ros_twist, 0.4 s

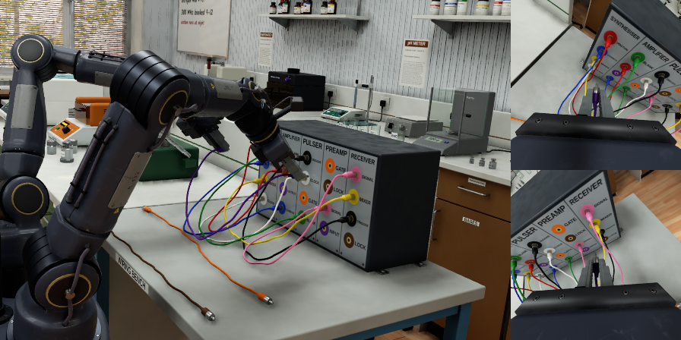R 573 -129 219, 71 4 -70, -26 -91 -31, 12. L 556 186 216, 70 4 -71, 35 -89 29, 12. Base. Camera -159 -1134 496, 52 83 -22, 85 -52 7

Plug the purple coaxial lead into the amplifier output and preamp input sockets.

right_twist: {linear: {x: 0.169, y: 0.062, z: 0.034}, angular: {x: 0.13, y: -0.10, z: 0.56}}
right_gripper: {position: 0.000}
left_twist: {linear: {x: 0.165, y: -0.048, z: 0.066}, angular: {x: -0.14, y: -0.12, z: -0.62}}
left_gripper: {position: 0.000}
cmd_vel: {linear: {x: 0.000, y: 0.000}, angular: {z: 0.000}}
